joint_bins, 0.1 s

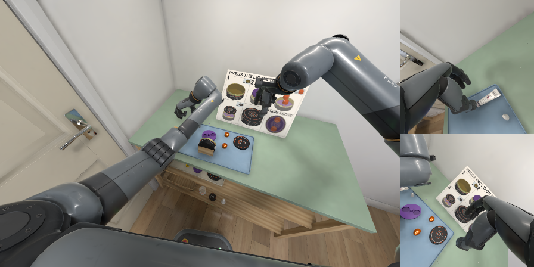R joints 54 64 -31 106 -121 86 -137, 578 -166 1072, 0 0 -100, 100 0 0, 60, tips 17 9 123, 27 85 125, 6 85 125, -13 40 67. L joints 54 1 -19 52 -13 -113 105, 668 163 909, -2 -2 -100, -6 -100 2, 40, tips 17 -18 124, 26 -75 125, 6 -75 125, -13 -40 67. Torso joints 650. Base. Camera 127 11 1402, 65 9 -75, 14 -99 0

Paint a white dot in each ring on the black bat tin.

129 128 128 128 128 128 128 161 128 128 128 128 128 128 128 128 128 128 128 128 128 128 128 129 128 128 128 107 128 128 128 128 128 128 128 128 128 128 128 128 128 128 128 128
